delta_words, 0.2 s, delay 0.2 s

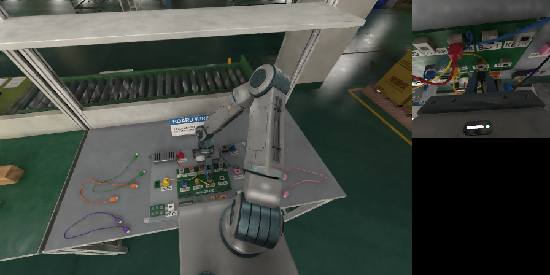R 17 745 332, 11 78 -61, 99 -1 16, 16. Base. Camera 802, 0 79 61, 100 0 0

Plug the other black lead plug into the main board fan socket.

R down 10 tipaway 0 close 16 B500500500
